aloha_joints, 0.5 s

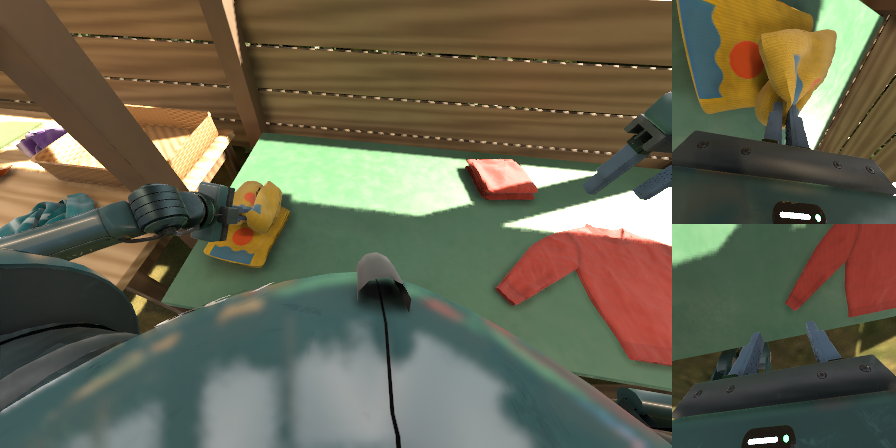R joints 95 73 -74 108 -82 109 -143, 398 -369 334, 1 0 -100, 0 -100 0, 60. L joints 0 73 -22 136 -145 60 -38, 400 287 142, 60 -9 -79, 79 -8 61, 7. Torso joints 452. Base. Head 9 54. Camera 102 11 569, 58 9 -81, 15 -99 0
[0.002, 1.277, -0.391, 2.372, -2.530, 1.056, -0.669, 0.06, 1.659, 1.281, -1.297, 1.892, -1.438, 1.895, -2.501, 0.55, 0.452, 0.000, 0.000, 0.000, 0.150, 0.948]

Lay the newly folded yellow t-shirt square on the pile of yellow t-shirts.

[-0.407, 1.132, 0.006, 2.386, -2.578, 1.089, -0.801, 0.07, 1.661, 1.280, -1.296, 1.893, -1.436, 1.897, -2.499, 0.55, 0.451, 0.000, 0.000, 0.000, 0.149, 0.947]
